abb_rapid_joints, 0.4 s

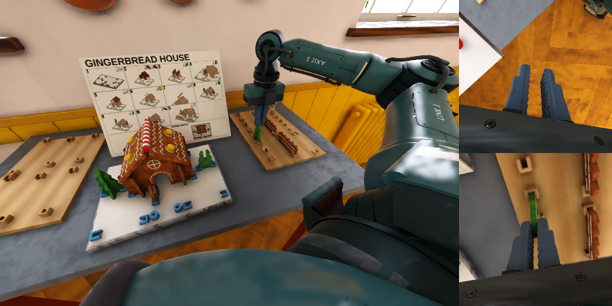R joints 113 70 -101 103 -80 99 47, 425 -368 94, 0 0 -100, -24 -97 0, 7. L joints 167 61 -134 93 123 -115 136, 348 390 291, 0 1 -100, -94 -35 0, 15. Torso joints 251. Base. Head -32 43. Camera 100 -44 364, 62 -39 -68, -53 -85 0
T_ROB_R: MoveAbsJ [113.1,69.8,-100.6,103.0,-79.8,99.1,47.0], vmax, fine, tool0;
T_ROB_R: g_MoveTo 6.9;
T_ROB_L: MoveAbsJ [166.7,60.8,-133.9,93.3,123.2,-115.3,136.4], vmax, fine, tool0;
T_ROB_L: g_MoveTo 14.6;
Set_torso [250.7];
Set_base [0.0,0.0,0.0];
Set_head [-32.3,42.8];

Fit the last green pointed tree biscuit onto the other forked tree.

T_ROB_R: MoveAbsJ [115.3,68.0,-98.5,101.9,-77.6,102.7,48.3], vmax, fine, tool0;
T_ROB_R: g_MoveTo 7.8;
Set_base [0.0,0.1,0.0];
